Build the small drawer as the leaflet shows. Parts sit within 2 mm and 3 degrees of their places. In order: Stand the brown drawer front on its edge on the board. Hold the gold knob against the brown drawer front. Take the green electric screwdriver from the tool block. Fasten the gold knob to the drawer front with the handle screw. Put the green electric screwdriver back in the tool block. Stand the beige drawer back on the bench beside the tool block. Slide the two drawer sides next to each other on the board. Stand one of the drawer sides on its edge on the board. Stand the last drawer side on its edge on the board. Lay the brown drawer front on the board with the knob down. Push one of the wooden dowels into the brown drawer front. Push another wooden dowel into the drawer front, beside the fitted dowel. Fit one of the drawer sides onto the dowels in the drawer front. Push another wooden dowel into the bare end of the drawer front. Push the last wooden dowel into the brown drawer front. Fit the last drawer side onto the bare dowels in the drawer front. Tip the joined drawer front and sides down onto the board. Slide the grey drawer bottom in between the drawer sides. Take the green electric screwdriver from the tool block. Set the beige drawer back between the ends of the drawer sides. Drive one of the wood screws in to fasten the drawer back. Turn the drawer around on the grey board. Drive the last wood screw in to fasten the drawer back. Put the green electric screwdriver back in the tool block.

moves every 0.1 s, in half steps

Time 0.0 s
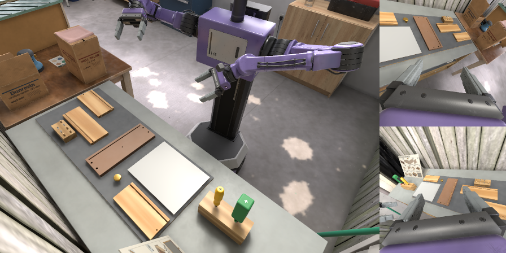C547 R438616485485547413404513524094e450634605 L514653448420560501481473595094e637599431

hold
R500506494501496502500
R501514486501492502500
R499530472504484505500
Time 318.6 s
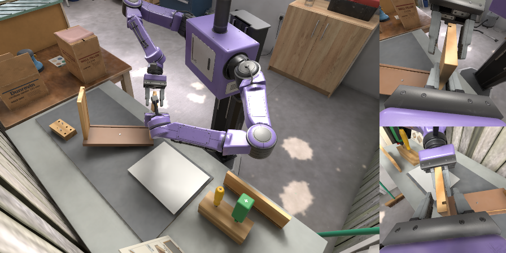C547 R467667436503557418403481484050e431610553 L466675433477550584597518517019e560641369

R505468508
R508446512
R512428515500500500496
R506420519500502500500
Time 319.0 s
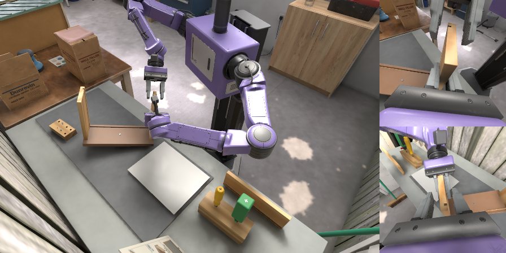C547 R468656438503557418403481484046e434604557 L466675433477550584597518517019e560641369

R496422522501504498495
R468438529500510496500
R437456532500516494494
R405476537499522491500
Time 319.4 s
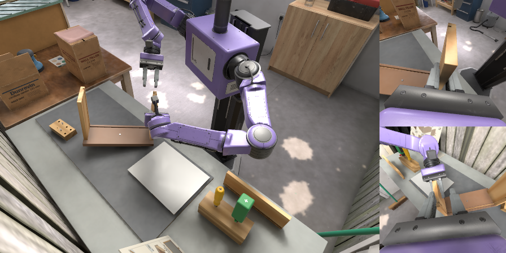C547 R461646443498557418402484491035e438597566 L466675433476550584597518517019e560641369

R387486539500526489494 L499498502
R378492542498528489500 L497496503498498499500
R376496541498528489494 L492494505497498497500
R373496543500530489500 L483488511493498491500
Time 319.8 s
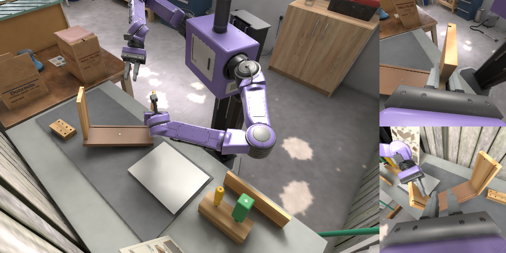C547 R439644451488556418401491508023e441602578 L465674434477551583597516517019e559640369

R376496541500530489497 L475484514490500486500
R378496540500528489500 L469480520487498482500
R388496537500526489500 L468478524485498482500
R410496530499520491500 L467482531483498483500
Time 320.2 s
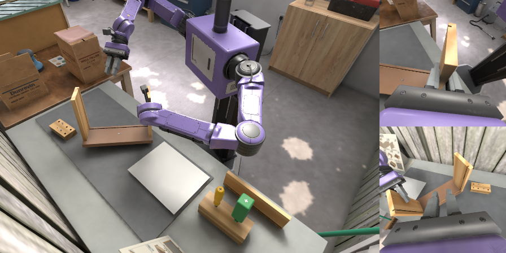C547 R417643458479557421403499525020e442606584 L459671438483561577598505517019e550638369

R437498521500516494500 L472488536478500483500
R468498512 L480498544473502488500
R485498505500504500500 L487506546469506493500
R497500501 L497512542467512496500
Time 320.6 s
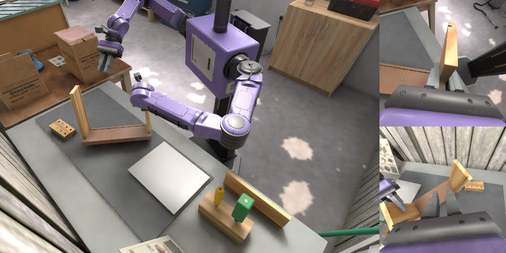C547 R411643461476557422405500530020e442607585 L456670446490576564599500515019e538632372

L507516533467520498500
L512516524468526499500
L515516516468528499500
L515514512470530502500
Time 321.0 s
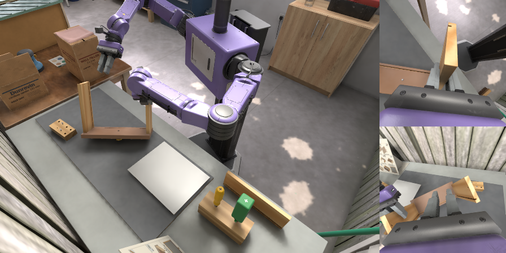C547 R411643460475557422405500530020e442607585 L458674450500589546600500499019e528626376

L515512510469530503500
L518512509468532505500
L519516507467532507500
L519518505469532508500
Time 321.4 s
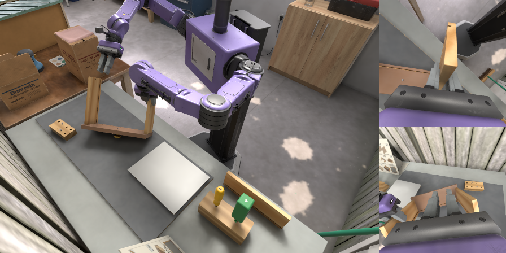C547 R411643460475557422405500530020e442607585 L461677451505596527598500480019e521620380

L519520501469532510500
L522524498470532512500
L523526496470532512500
L525528495472532513500
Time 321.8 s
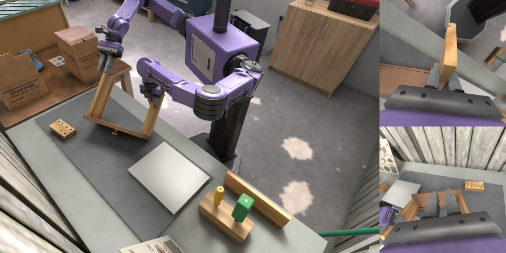C547 R411643460475557422405500530020e442607585 L465681451502600505592501462019e518614384

L525530490473532516500
L526532486475532516500
L525534484475532516500
L526536482476530519500
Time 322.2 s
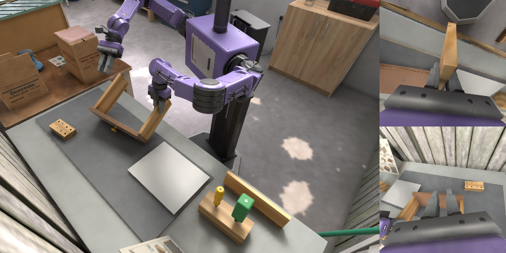C547 R411643460476557422405500530020e442607585 L469687448492599489584501446019e517609386

L526540482476528519500
L524544488473524520500e487494512
L524546494473518522500e471500527
L518546498475512521500
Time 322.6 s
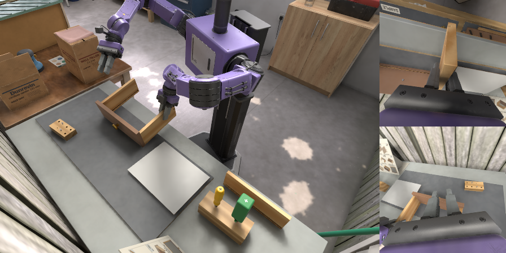C547 R411643460476557422405500530020e443607585 L473695445476593473576501434019e514608389

L509540493480506520500
L496528475486504514500
L485516454493502506500
L475508435497498501500
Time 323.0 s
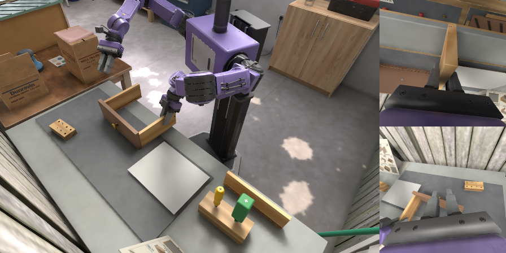C547 R411643461475557422405500530020e443607585 L474700442465587465572501431019e510607393

L472504426
R499500497 L472502426
L474502431
L480500446
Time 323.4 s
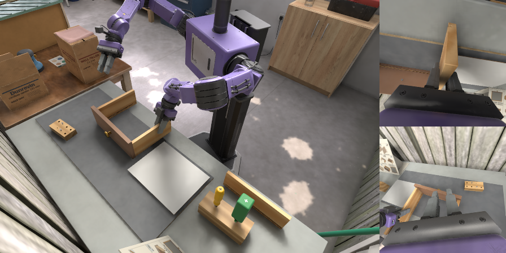C547 R411643461475557422405500530020e443607585 L468701428465586464572500431019e518607386

L485500460
L493500478
hold
hold
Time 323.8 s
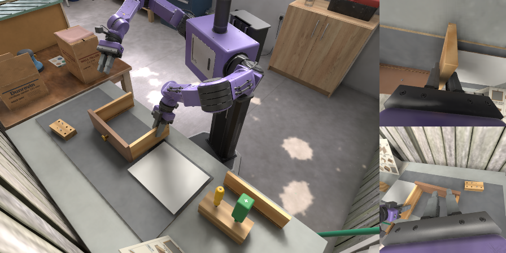C547 R411643460475557422405500530020e443607585 L466701424465586464573500431019e521607384

hold
L501500498500496500510
hold
L500500500500498500511
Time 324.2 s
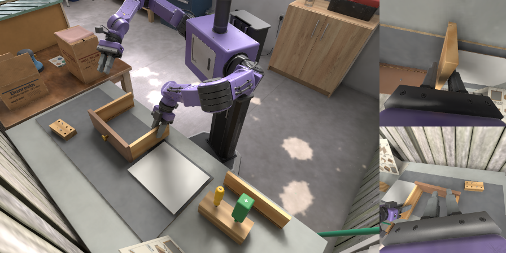C547 R411643460475557422405500530020e443607585 L466701424466586463573500432029e521607384

hold
hold
hold
L501498503500500500505
L503492503
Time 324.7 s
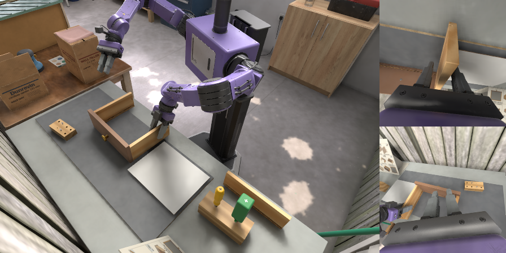C547 R411643460475557422405500530020e443607585 L466701424466586463574500432045e521607384

L507480509
L513464516
L521448523
L524436526
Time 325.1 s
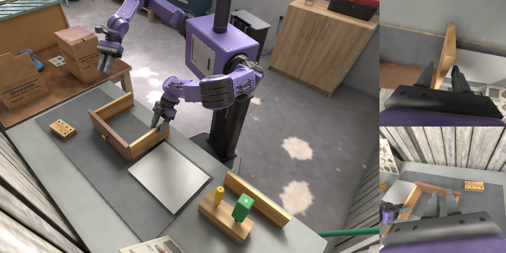C547 R411643460476557422405500530020e443607585 L469695426465586463573501432045e522603384

L522432521504496501500e529470498
L514436509504490506500e533478491
L500446489508480512500
L486456469511472517500
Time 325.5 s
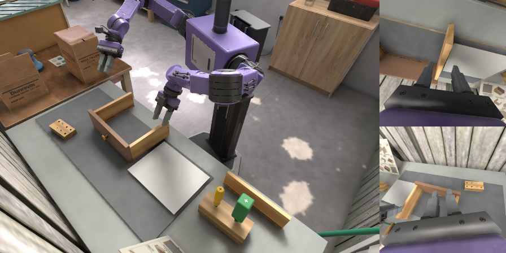C547 R411643461476557422405500530020e443607585 L471683428465586464577505436045e528599383

L474464454513468522495
L471468446512466524500
L472470445514464525489
L472468445514464525500
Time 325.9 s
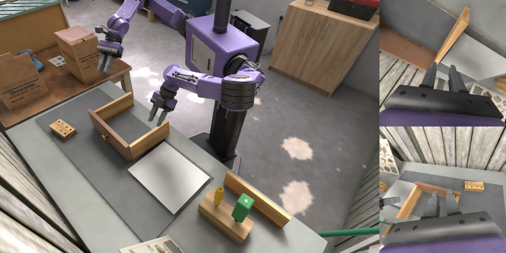C547 R411643460475557422405500530020e443607585 L467678421461584463586519453032e537600378

L471468446514464525492
L471468446514464525500
L472470445514464525492
L470470444512464526500
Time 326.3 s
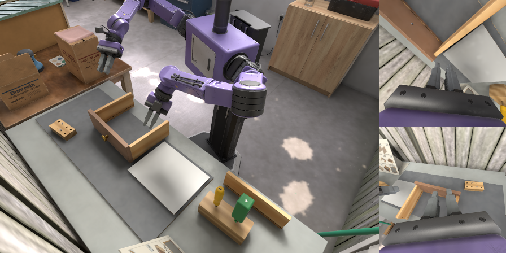C547 R411643460475557422405500530020e443607585 L461671409456581462590539479016e544603375

L472470445512464524493
L472468445514464525500
L472468445514464525493
L472468445514464526500
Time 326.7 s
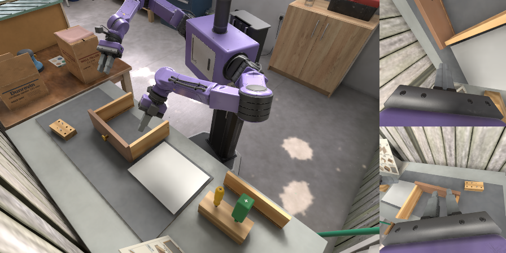C547 R411643460475557422405500530020e443607585 L456666399453578458585553504000e548605373

L472470445514466525500
L472470445514466525500
L472468445512464524500
L473468445512464524500e500512496
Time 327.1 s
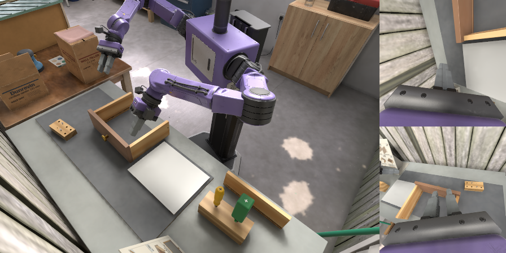C547 R411643460475557422405500530020e443607585 L451660389451574454572564527000e549606372

L473470447512466524500
L475472448512466524500
L478474456511472521500
L485480467509478516500
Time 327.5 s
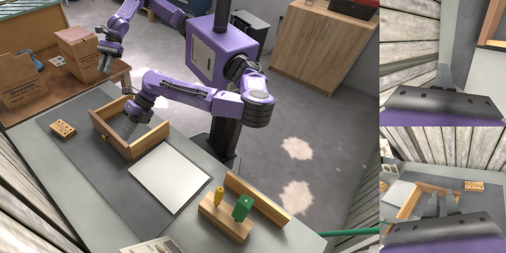C547 R411643460475557422405500530020e443607585 L446655379451571450554570546000e549608372

L491488479505486510500
hold
hold
hold
B500500501
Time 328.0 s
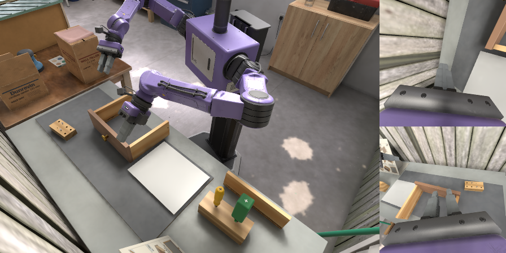C547 R411643460475557422405500530020e443607585 L445653377451570448548571551000e548608372

B499500508
B498500521
R503500499 B497500536
L503498497 B495500549
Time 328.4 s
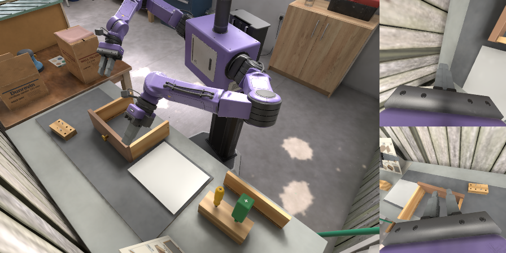C547 R413643456479557421404500526020e439607580 L450653373453570446546572552000e556608373

R504500495 L504500495 B494500560
B493500569
B493500573
R501498498 L503500499 B492500574
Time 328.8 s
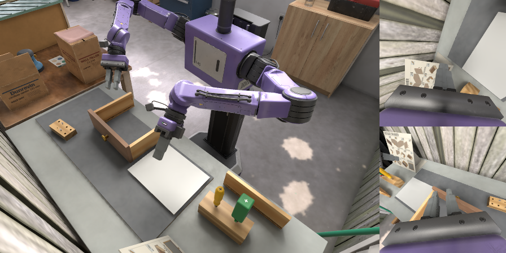C547 R427643433493557418400500508020e428607559 L478653359464570438536572560000e584608378

B493500572
B493500568
L499498502 B494500560
R499500501 B495500549
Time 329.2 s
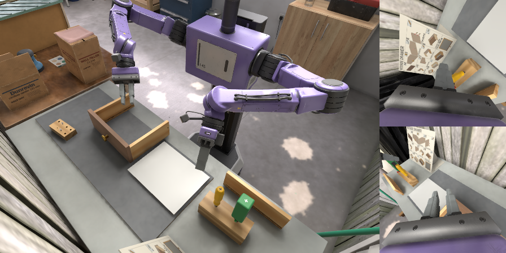C547 R446643411510557419401500488020e422607536 L512653349477570432523572566000e611608390

R497500503 B497500535
L496500501 B498500520
B497500505
R497500503 L494500502 B491500490
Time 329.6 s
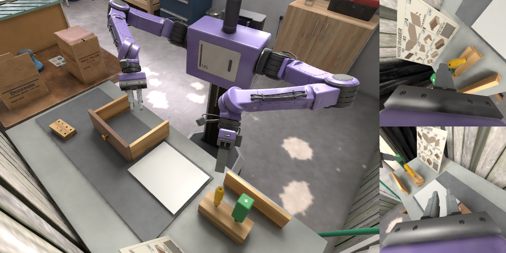C547 R456643403518557420402500478020e421607528 L527653348483570430516572568000e619608396

R498500504 L497498503 B479500476
R499498508 L498496507 B466501464
B455502454
R502494511 B447503445
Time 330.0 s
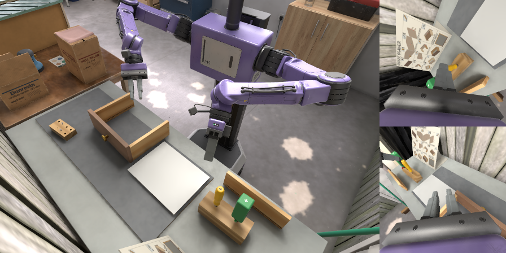C547 R453644420512558419401500486020e430607551 L519654358478570432522571567000e614608400

L501496504 B440503439
B436504435
R502498501 B435504432
L502498501 B436504433
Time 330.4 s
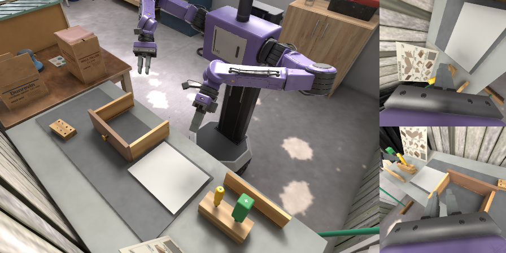C547 R454643461496557418400500505020e457607596 L507653389466570437534571561000e608608411

B439504438
B445503443
B454502453
R499502493 B464502464
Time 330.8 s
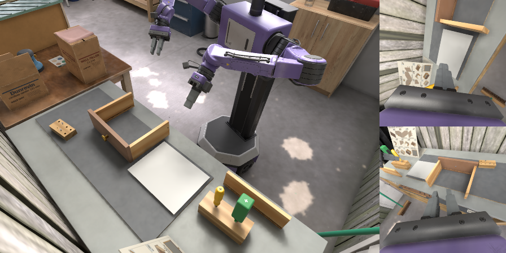C547 R462643501481557420403500523020e488607630 L501653420455570444544572554000e605608422

L499504493 B475501474
B488501488
R497504492 L498504493
R497504492
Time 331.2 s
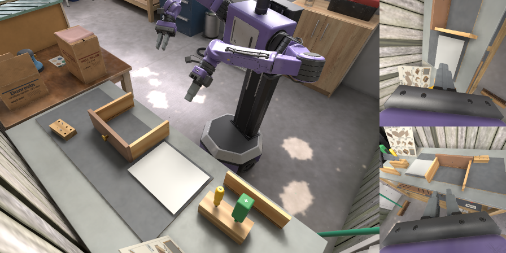C547 R468643513476557421404500529020e497607638 L502653429451570447547572551000e605608425

hold
hold
hold
hold
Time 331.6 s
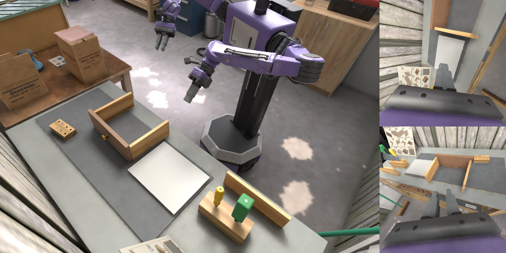C547 R467643513476557421404500529020e497607638 L501653429451570447548572551000e605608425

hold
hold
hold
hold
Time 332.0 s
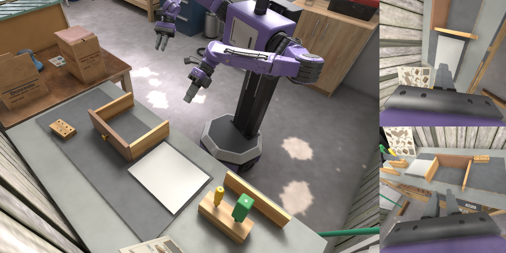C547 R467643512476557422404500529020e497607638 L501653429451570448548572551000e605608425

R494512500 L495508490 B500500500
R484530496500500500495 L490522475
R471556491500502500500 L481540450
R460576487500502500493 L473556432
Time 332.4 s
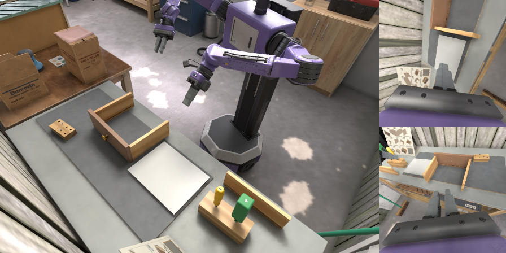C547 R465646512476557422404500529015e496608637 L500655426451570448548572551000e604610425

R452592486500502500500 L468566417
R447600486500502500492 L464572414
R447600486 L465574412500500500500
R447602488500504500500 L466574410
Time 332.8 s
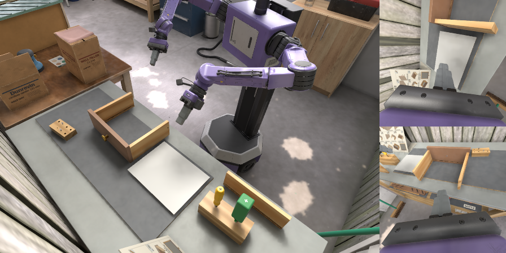C547 R455666509475557422405500530000e491613630 L493669409452570448548571551000e601616424

R445602487 L464572409
R446602486 L464572409
R447598486499502502500 L463572411500500500500
R451590488 L465574412
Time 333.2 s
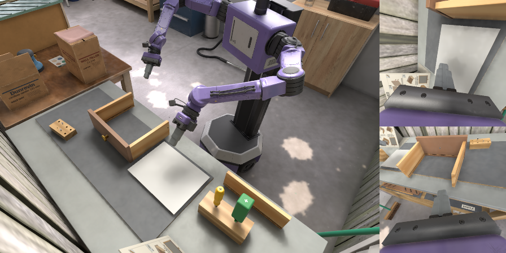C547 R446684506474557422405500532000e487619621 L486682393452570448548571552000e594623425

R460572491 L466570414
R472548494500502500500 L469564420
R484524496 L475550437
R492508499 L482534457
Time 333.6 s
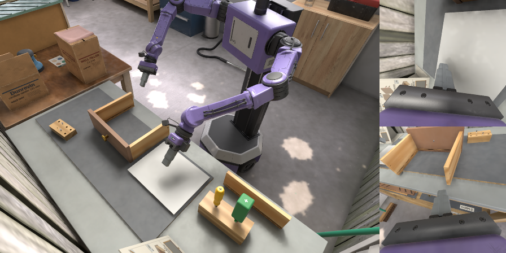C547 R440695505473557422405500533000e485624616 L480695378452571448548571552000e584631429

L490518477
hold
hold
hold
hold
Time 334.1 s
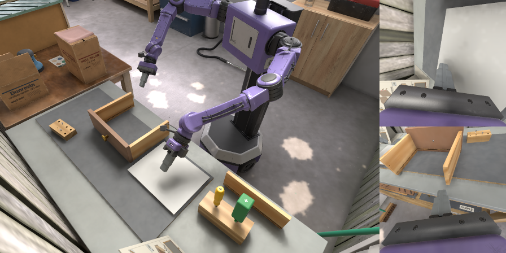C547 R440695505473557422406500533000e485625616 L479697375452570448548571551000e581633431

hold
hold
L500498500
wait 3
L500510500
L500522500502498501500
L500540500
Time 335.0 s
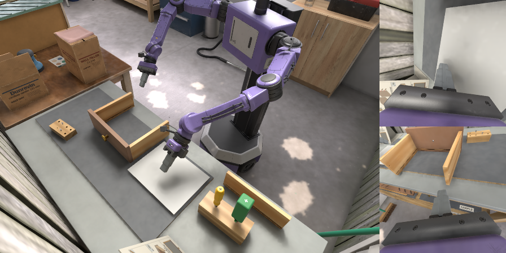C547 R440695505473557422406500533000e485625616 L479698375452570448548571552000e581634431

L500552500
L502558501
L502552501
L502538501
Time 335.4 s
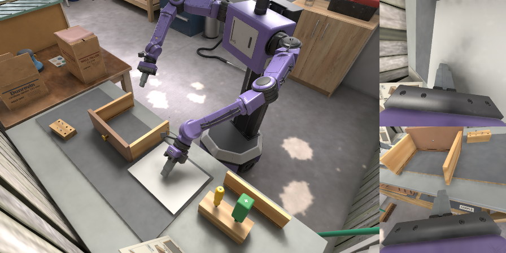C547 R440695505473557423406500533000e485625616 L479707375452571448547571553000e578639433

L503526503
L505512504
L511510511501500498500
L522510521e526494482
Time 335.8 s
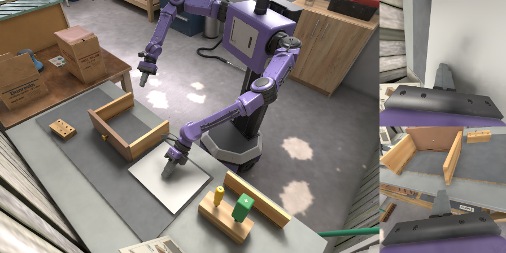C547 R440695505473557422406500533000e485625616 L480710376452570447547571552000e578640433

L529510530e539490476
L536508540e547488473
L539508543
L539510543
